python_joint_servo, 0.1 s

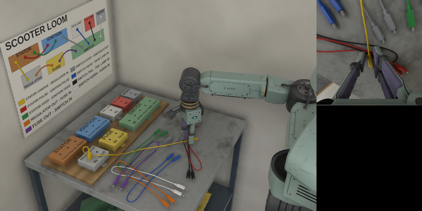R joints 76 103 -87 104 -78 92 -29, 673 -200 23, -1 -3 -100, 85 -53 1, 17. Torso joints 578. Base. Camera 67 708 892, 53 -64 -56, -77 -64 -1
arm.servo_j([1.332, 1.801, -1.511, 1.818, -1.356, 1.600, -0.515])
arm.gripper.move(0.017)
torso.move(0.578)
base.move(0.000, 0.000, 0.000)

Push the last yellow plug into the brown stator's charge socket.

arm.servo_j([1.330, 1.794, -1.520, 1.818, -1.363, 1.594, -0.514])
